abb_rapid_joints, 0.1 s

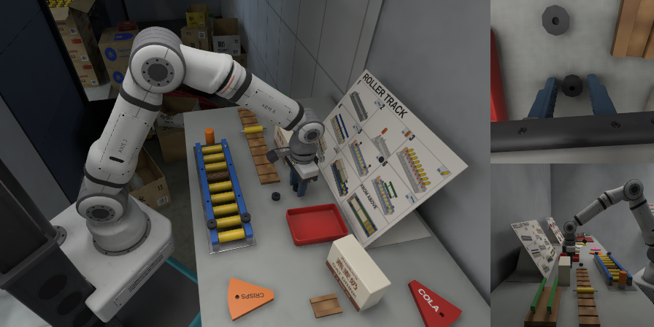R joints 46 26 102 0 52 -10, 425 -376 15, 0 0 -100, 59 81 0, 38. Torso joints 360. Base. Camera -152 -588 683, 60 41 -69, 56 -83 -1
MoveAbsJ [45.9,25.7,101.9,0.0,52.3,-9.9], vmax, fine, tool0;
g_MoveTo 38.0;
Set_torso [359.8];
Set_base [0.0,0.0,0.0];

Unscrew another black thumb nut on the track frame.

MoveAbsJ [45.9,25.2,101.6,0.0,53.0,-9.9], vmax, fine, tool0;
Set_base [0.1,-0.1,0.0];
